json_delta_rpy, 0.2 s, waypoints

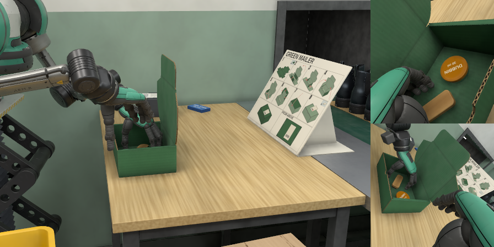R 418 -322 920, 12 23 -96, 48 84 26, 96, tips 15 -12 123, 21 106 124, 4 107 125, -13 107 121, -27 101 104. L 442 -46 774, 0 0 -100, -93 38 0, 76, tips 14 -1 125, 21 -92 126, 4 -92 125, -13 -93 121, -27 -92 108. Base. Camera 479 -1237 1211, 8 95 -29, 100 -8 0

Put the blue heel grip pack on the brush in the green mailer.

{"right": {"position": {"x": 0.5, "y": 0.0, "z": 0.6}, "rotation": {"roll": 0.1, "pitch": 0.1, "yaw": 0.1}, "thumb": {"thumb_x": 0.2, "thumb_y": 0.4, "thumb_z": -0.2}, "index": {"index_x": 0.2, "index_y": 0.6, "index_z": -0.1}, "middle": {"middle_x": -0.2, "middle_y": 0.4, "middle_z": 0.1}, "ring": {"ring_x": 0.1, "ring_y": -0.2, "ring_z": 0.0}, "little": {"little_x": -0.8, "little_y": 3.1, "little_z": -2.2}}, "left": {"position": {"x": 0.0, "y": 0.0, "z": 10.0}, "rotation": {"roll": 0.0, "pitch": 0.0, "yaw": 0.5}, "grip": 0.78, "thumb": {"thumb_x": 0.1, "thumb_y": -0.1, "thumb_z": 0.0}, "index": {"index_x": -0.1, "index_y": -0.2, "index_z": 0.0}, "middle": {"middle_x": 0.1, "middle_y": 0.4, "middle_z": 0.5}, "ring": {"ring_x": 0.1, "ring_y": -0.3, "ring_z": -0.1}, "little": {"little_x": -0.4, "little_y": -2.0, "little_z": -0.8}}, "base": {"forward": 0.4, "left": -0.6, "turn_left": 0.0}}
